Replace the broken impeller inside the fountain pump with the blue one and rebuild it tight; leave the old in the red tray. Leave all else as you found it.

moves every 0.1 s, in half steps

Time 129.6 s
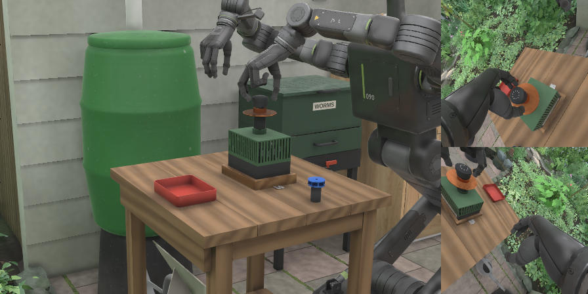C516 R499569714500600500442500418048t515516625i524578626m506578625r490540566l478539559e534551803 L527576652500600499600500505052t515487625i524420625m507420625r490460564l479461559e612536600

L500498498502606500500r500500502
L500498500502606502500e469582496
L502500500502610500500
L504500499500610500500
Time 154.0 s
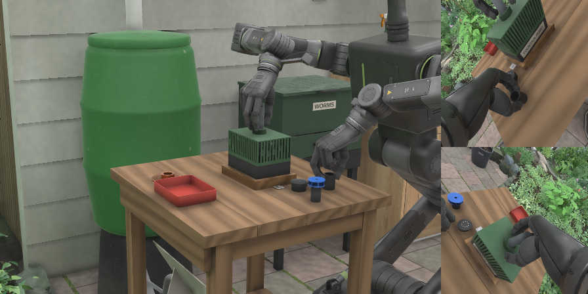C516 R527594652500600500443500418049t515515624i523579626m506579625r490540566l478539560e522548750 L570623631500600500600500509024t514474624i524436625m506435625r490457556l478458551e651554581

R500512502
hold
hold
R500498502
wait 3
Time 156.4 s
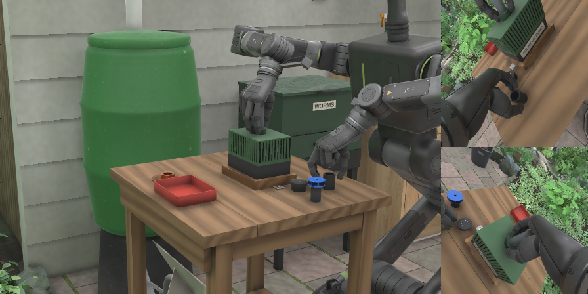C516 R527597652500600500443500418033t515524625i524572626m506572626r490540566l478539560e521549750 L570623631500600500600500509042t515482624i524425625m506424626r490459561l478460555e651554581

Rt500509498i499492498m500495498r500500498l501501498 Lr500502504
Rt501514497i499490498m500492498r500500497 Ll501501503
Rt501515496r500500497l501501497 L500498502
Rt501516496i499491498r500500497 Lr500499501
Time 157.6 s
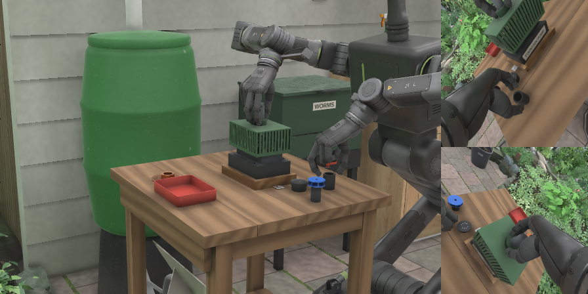C516 R527589652500600500443500418029t516526624i524569625m506570625r490541557l478541552e522546750 L570619631500600500600500509042t515482624i524425625m506424626r490460566l479461559e652553581

R501430504r499501499 L500472502502502500500
R501430504 L498468502504504499500
R501430504r500501499 L496468501504506499500
R500428502 L493466504504506499500
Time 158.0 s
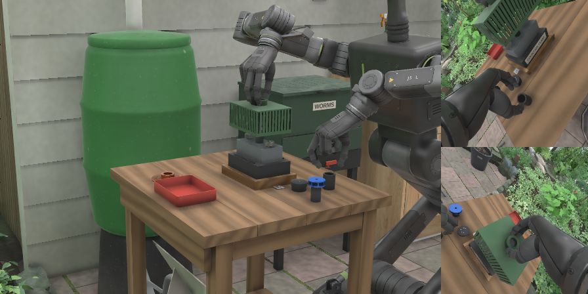C516 R527576652500600500443500418029t516526624i524569625m506570625r490542556l478542551e524539750 L570614631500600502600500506042t515482624i524425625m506424626r490460566l479461559e654549582

R502428502 L491468504504508499500
R502430502 L483468506506510499500
R500428502e515466493 L467462509510516498500
R499428506e515466495 L452454512514520497500
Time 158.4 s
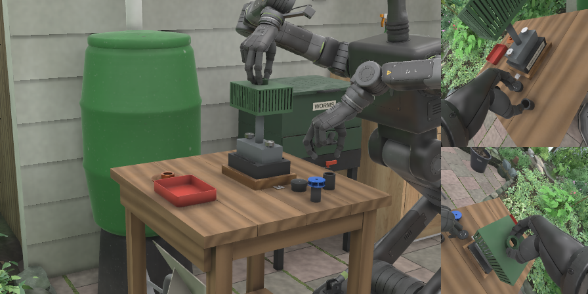C516 R527562652500600500443500418029t516526624i524569625m506570625r490542556l478542551e526533748 L566608632501600506600499499042t515482624i524425625m506424626r490460566l479461559e653547582

R500426518e515464505 L436452518518526496500
R500430537 L428458519520530496500
R496450568 L425464520522530497500
R494478597 L423470521522530497500
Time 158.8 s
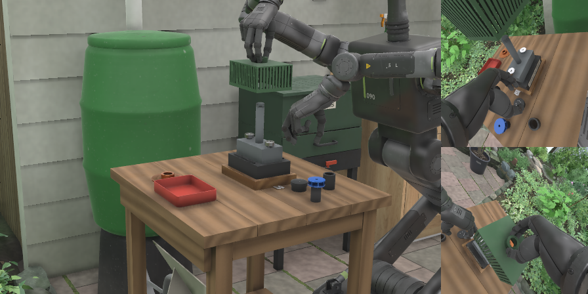C516 R526550658500600500443499418029t516526624i524569625m506570625r490542556l478542551e528528753 L553599636506598518598497480042t515482624i524425625m506424626r490460566l479461559e642545584

R492508614 L419476521520530498500
R494528614 L419480523518528498500
R494548608e497542603 L429488521514520499500
R497560599e503546602 L444496516510514500500e436514524
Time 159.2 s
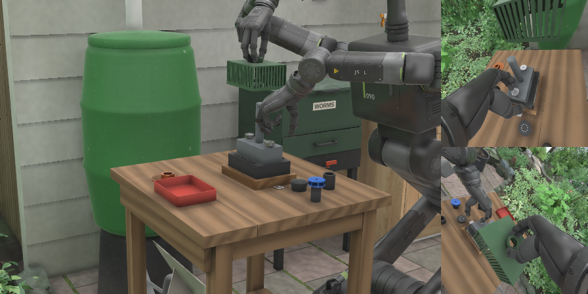C516 R525555680499600499443499418029t516526624i524569625m506570625r490542556l478542551e527534774 L537596640513595529593499462042t515482624i524425625m506424626r490460566l479461559e626550588

R496574587e507552592 L467504509506508499500
R498584576e510558584 L484508503
R499598564e514556575 L496512501500502500500
R498602549 L500508500
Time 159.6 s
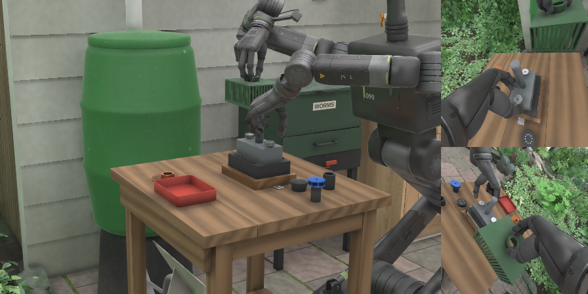C516 R524569695499600499443499418029t516526624i524569625m506570625r490542556l478542551e529545792 L532597642515594531591499459042t515482624i524425625m506424626r490460566l479461559e620551590

R500610537
R500612527
R501608516
R502606510
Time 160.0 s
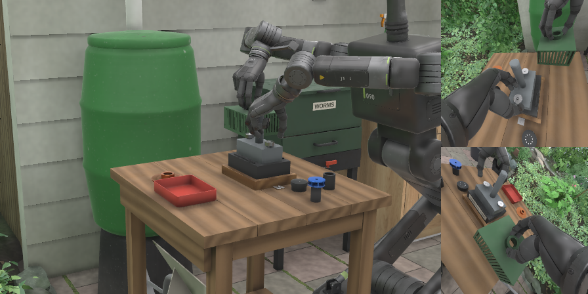C516 R523594702500600500443500418029t516526624i524569625m506570625r490542556l478542551e531556800 L532598642515594531591499458042t515482624i524425625m506424626r490460566l479461559e620552590

R501588504
R502570502e501522504
R502546500t500519495r499501500
R502530500
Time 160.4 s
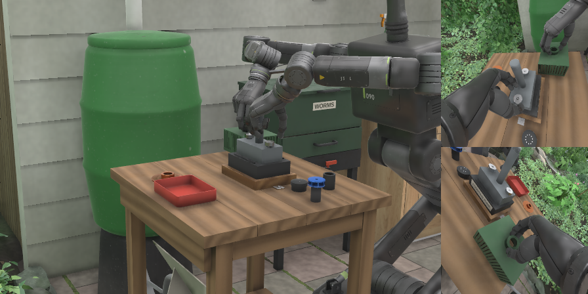C516 R523608702500600500443500418029t516526624i524569625m506570625r490542556l478542551e532561802 L532598642515594530591499458042t515482624i524425625m506424626r490460566l479461559e620552590

R502516502
R502508500
hold
hold
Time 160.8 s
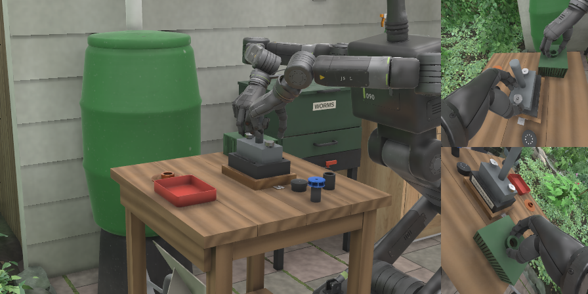C516 R523612702500600500443500418029t515526624i524569625m506570625r490543556l478542551e532563802 L532598642515594530591499458042t515482624i524425625m506424626r490460566l479461559e620552590

hold
hold
hold
L504498499
R504498499
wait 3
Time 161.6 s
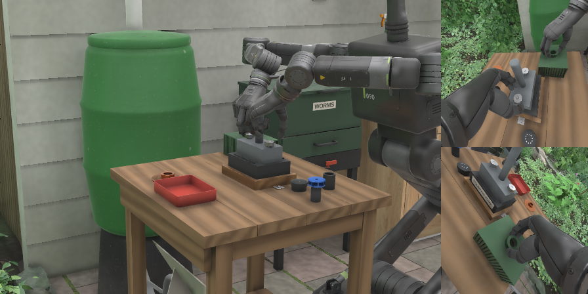C516 R523612702500600500443500418029t515526624i524569625m506570625r490543556l478542551e531563802 L532598641515594530591499458042t515482624i524425625m506424626r490460566l479461559e620552590

Rt501510498i499495499m500495499 L502506498t500499500m500501499
R502498500500498500500t499500500i500499500m500499500 L502514498t500494499i500502500m500504499
Rt500499500i500501500m500501500 L503520497t500498500i500501500m500503500
R502496500t500499500i500502500m500502500 L504518499t500496500i500501500
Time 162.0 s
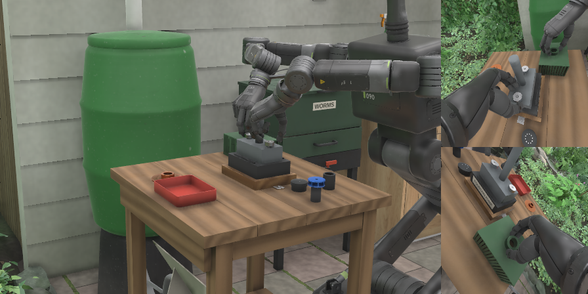C516 R523612702500600500443500418032t514523625i524570625m506571625r490543556l478542551e531563802 L532601641515594530591499458036t515478624i524426625m506427625r490460566l479461559e620553590

R502482500t500499500i500503500m500503500 L502514500t501490499i499505500m500504499r500500498l500499498
R502464500500504500500t500498500i500503500m500503500 L500508500t500499500i500501500m500501500r500500501l500500501
R500450490496516499500t500493500i500506500m500506500r500499502l501498502 Lt500503500i500501500m500499500r500500501l500500501
R502448479493528497500m500504500r500498506l501498503
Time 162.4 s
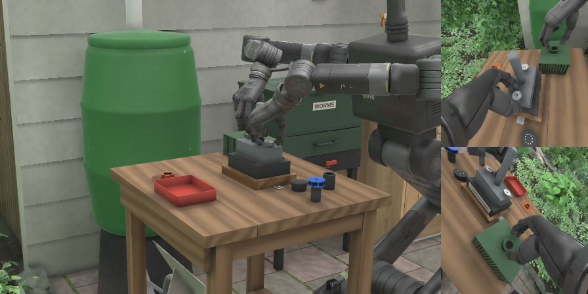C516 R523607702500600499440499420039t514521625i524574625m506575625r490542557l478541552e531561801 L532603641515594530591499458032t515476624i523428625m506429625r490460566l479461559e620555590

R499454467491536498500r500500505l500498506
R500466461489538498500r500500503
R500476461489538498500r500500502l500500503e477482448
R500480463489538498500r500500502l501500502
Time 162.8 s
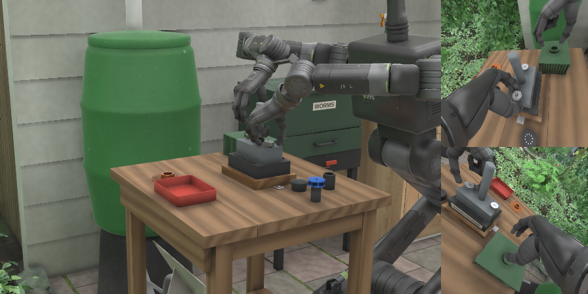C516 R523599693501600491420495440046t514516625i524577625m506578625r490541563l478539558e527558792 L532603641515594530591499458035t515478624i523428625m506428625r490460566l479461560e620555590

R499482465491538498500r500500502
R501486465491538498500m501500500r500500502l501500501
R499488465489538498500l500500501
R501488465489538498500
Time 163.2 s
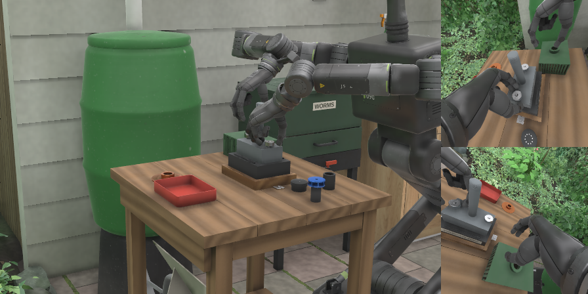C516 R522597687500599485408494460046t514516625i524577625m506578625r490541565l479539559e523555780 L532603641515594530591499458035t515478624i523428625m506428625r490460566l479461560e620555590

R499488467489538498500r500499501
R501490467491536498500
R501492467491536498500r500499501e493490436
R501492465489538498500e494490436
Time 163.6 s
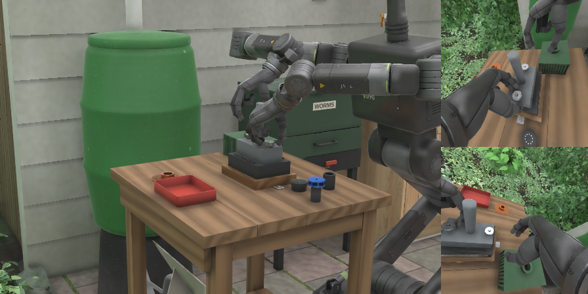C516 R522595679496598478401494489046t514516625i524577625m507578625r490540566l478539560e521554768 L532603641515594530591499458035t515478624i523428625m506428625r490460566l479461560e620554590

R501490465489538498500 L502498502
R500492463489538498500
R502496461489538498500e503488430 L502498502
R499498459489536498500e509472435
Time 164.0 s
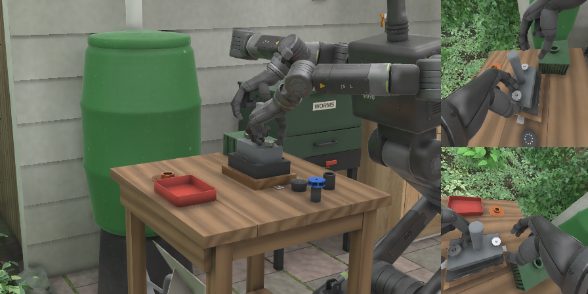C516 R521594671491596473401496516046t514516625i524577625m507578625r490540566l478539560e520552755 L532603641515594530591499458035t515478624i523428625m506428625r490460566l479461560e620554590

R499502457491536498500e514464432
R501508455491536496500e514474434
R501522465491532498500e512498440
R501534477492526500500e505516458
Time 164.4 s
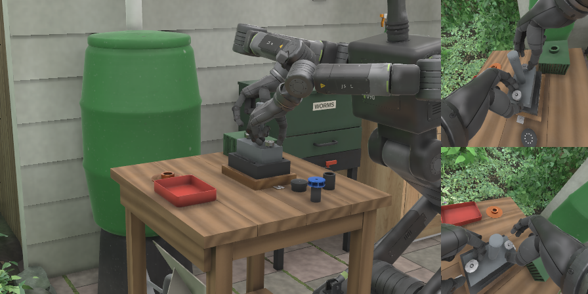C516 R521597663486594470407499538046t514516625i524577625m507578625r490540566l478539560e523548742 L533603641515594531591500458035t515478624i523428625m506428625r490460566l479461560e620554590

R500536492496514499500
R502526500
R498514502
R501508504
